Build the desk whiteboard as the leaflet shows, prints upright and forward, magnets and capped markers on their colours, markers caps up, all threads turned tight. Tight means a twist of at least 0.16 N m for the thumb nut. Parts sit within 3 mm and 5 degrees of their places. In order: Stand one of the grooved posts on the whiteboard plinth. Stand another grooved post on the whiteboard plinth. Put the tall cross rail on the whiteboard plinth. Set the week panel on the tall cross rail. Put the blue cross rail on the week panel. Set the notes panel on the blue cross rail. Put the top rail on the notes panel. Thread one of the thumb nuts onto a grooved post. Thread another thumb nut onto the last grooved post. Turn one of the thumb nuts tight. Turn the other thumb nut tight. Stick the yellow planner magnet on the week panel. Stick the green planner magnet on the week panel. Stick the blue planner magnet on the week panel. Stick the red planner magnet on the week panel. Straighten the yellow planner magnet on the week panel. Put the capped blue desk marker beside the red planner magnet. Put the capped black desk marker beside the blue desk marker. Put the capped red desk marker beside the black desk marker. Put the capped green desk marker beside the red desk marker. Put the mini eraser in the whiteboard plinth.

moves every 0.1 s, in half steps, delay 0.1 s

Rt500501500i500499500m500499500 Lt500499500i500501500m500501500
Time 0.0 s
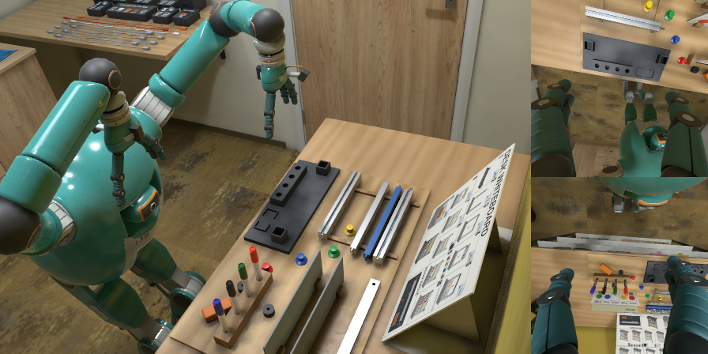C541 R408660447499600500539500592126t500425646i512574647m488574647e378626384 L485671504501600500463500407126t500575645i512426647m488426647e455634569

R506504497500496500500t500509500i500491500m500491500 L503506493500494500500t500491500i500509500m500509500
R515510493502488500500t500512500i500488500m500488500 L507516483498486500500t500488500i500512500m500512500
R534518486504476497500t500511500i500489500m500489500 L516534463496472503500t500489500i500511500m500511500
R555528477505462495500t500508499i500490499m500490499 L525550443495454505500t500492500i500511500m500511500
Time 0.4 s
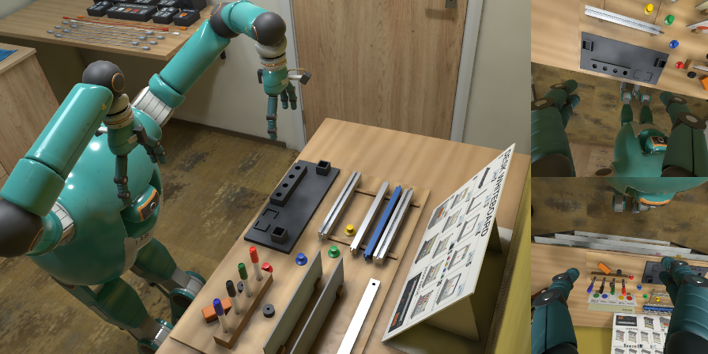C541 R412662446500600501529499596109t500436646i512562647m488562647e380629382 L486674500500600498474498403109t500564646i512438647m488438647e456635567

R570538470505452495500t500507500i500489500m500489500 L531562430495444505500t500493500i500511500m500511500
R576542467505448495500t500506500i500489500m500489500e527544481 L535568426493440505500t500494500i500511500m500511500
R578542467505444493500t500506500i500488500m500488500e526542484 L534570424493438507500t500494500i500511500m500511500e523514440
R578542467505444491500t500507500i500489500m500489500e526544484 L534568424493438507500t500494500i500511500m500511500
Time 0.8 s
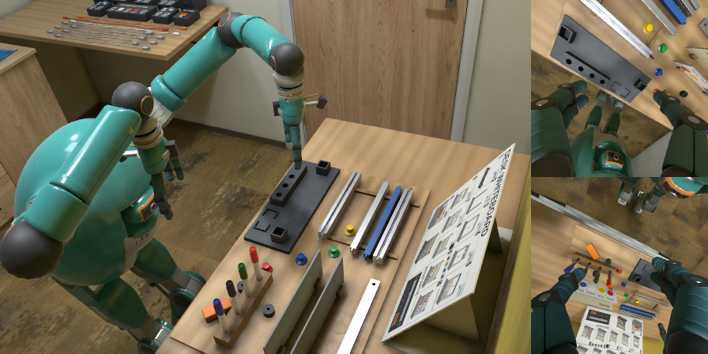C541 R426670440502600506496494600091t500443646i512551647m488551647e385636379 L493687486497600494513494401091t500557646i512449647m488449647e460637558

R576544469507444491500t500508500i500489500m500489500e526544488 L534566424495438507500t500493500i500511500m500511500
R578546469505444491500t500508500i500488500m500488500 L535570426495438509500t500492500i500511500m500511500
R578542467504444489500t500509500i500488500m500488500 L535568426495438509500t500491500i500512500m500512500
R578542467504444487500t500509500i500489500m500489500 L534568424495438509500t500491500i500512500m500512500
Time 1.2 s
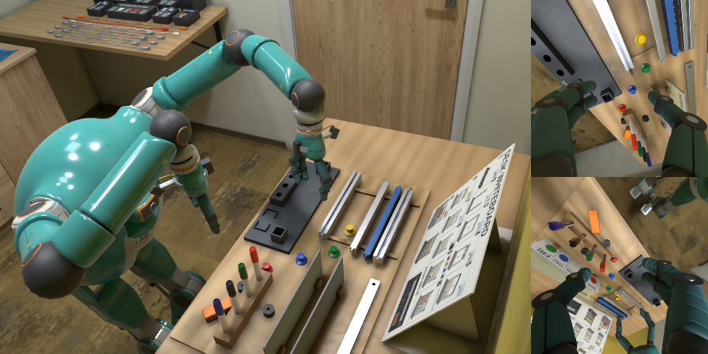C541 R446681432505599513450491586065t500453646i512536647m488536647e393649376 L501704466494599488562494422067t500547646i512463647m488463647e466644538

R576544467504444485500t500509500i500495500m500495500 L533566426496440511500t500491500i500505500m500505500
R576542467504446485500t500510500i500495500m500495500e525536502 L533564430496444511500t500491500i500505500m500505500
R574540470502448486500t500512500e525532506 L527552443497454509500t500489500
R570538472502450486500t500506499i500493499m500493499e526532508 L518534461497468507500t500495499i500506499m500506499
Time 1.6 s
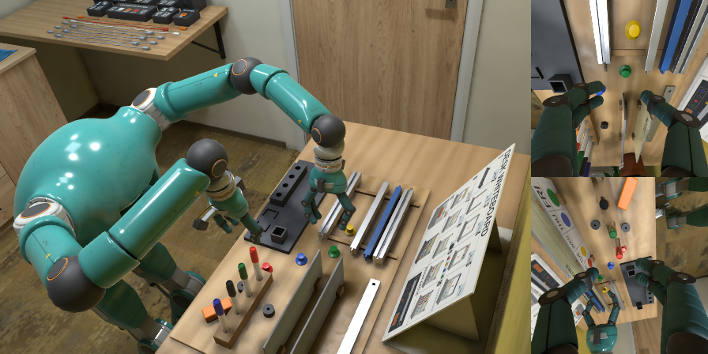C541 R463690425508598519419495558047t500465646i512529647m488529647e399658376 L507718451492598483589499454048t500536646i512471647m488471647e467656521

R555530479502460488500t500522494i500482495m500482495e522524509 L509514478496482503500t500479494i500518495m500518495
R536522484501474492500t500506499i500497499m500497499 Lt500495499i500503499m500503499
R517510493501486496500t500499501i500505501m500505501 L500500500t500481495i500511497m500511497
R506502497 Lt500506502i500491502m500491502
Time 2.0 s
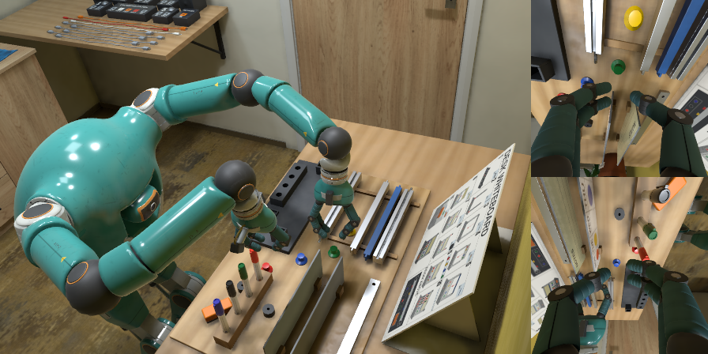C541 R472695421509597523408500539029t500476644i512522645m488522645e402662377 L509720448492598480592500462025t500523643i512480645m488480645e467658518

hold
Lt500510503
hold
B501501500
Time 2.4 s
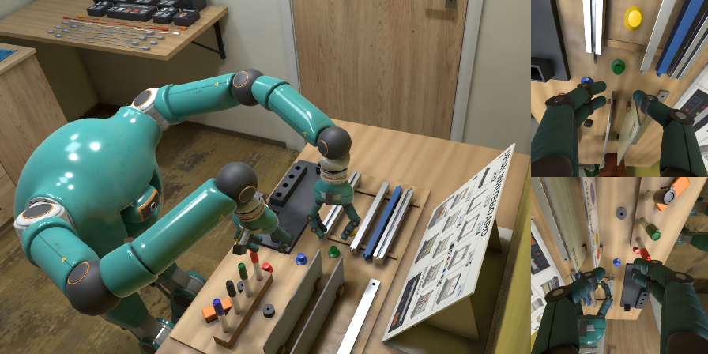C541 R472695421510597523408500539039t500471646i512527647m488527647e402662377 L509720448492598480592500461038t500529645i512473646m488473646e467658519

B502505498
B504510497
B507515495
B509519494
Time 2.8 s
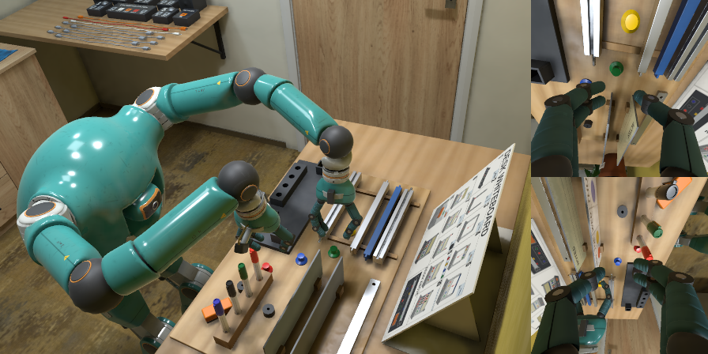C541 R474695423510597523408500539039t500471646i512527647m488527647e404662380 L511720450492598481592500461039t500529645i512473646m488473646e471658520

B511523493
B513527492
B514530490
L502500502 B515533489
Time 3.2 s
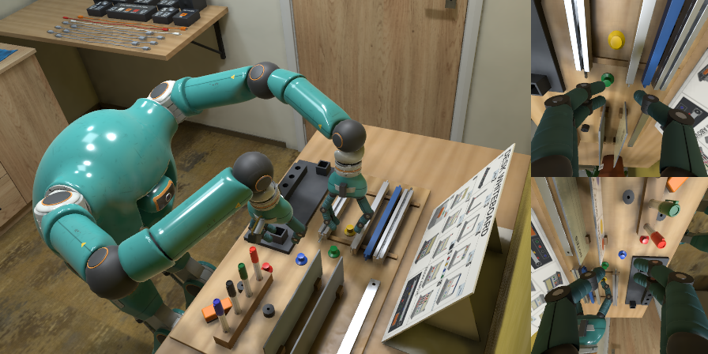C541 R482695429510597522409500542039t500471646i512527647m488527647e411662387 L519720454491598481591500458039t500529645i512473646m488473646e481658526

B516535489
B517535489
B518536489
B517536489
